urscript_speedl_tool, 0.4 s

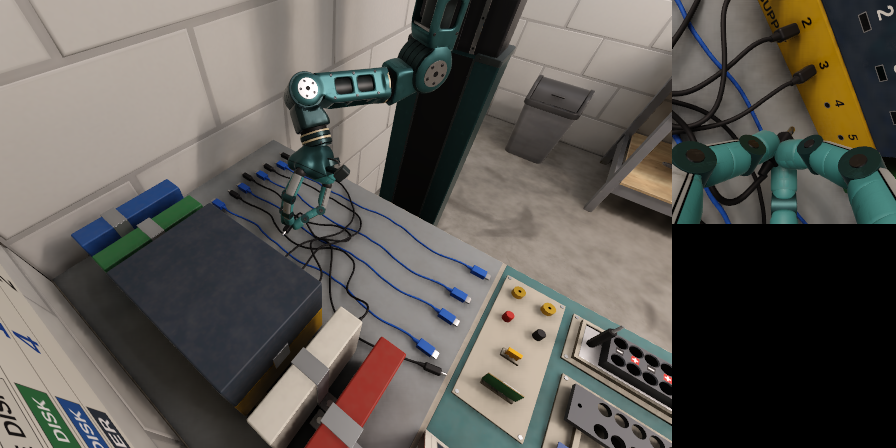R -76 475 406, -38 66 -65, -91 -37 15, 3, tips 0 -13 152, 2 1 148, -13 7 152. Base. Camera 542, 2 77 64, 100 -3 0

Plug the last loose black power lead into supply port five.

speedl(in_tool([-0.030, 0.126, 0.106, -0.20, -0.11, 0.21]), a=5)
rq_move(255)
set_thumb([0.000, -0.001, 0.000])
set_index([0.003, 0.001, 0.002])
set_middle([0.000, -0.001, 0.000])
set_base([0.000, 0.000, 0.000])
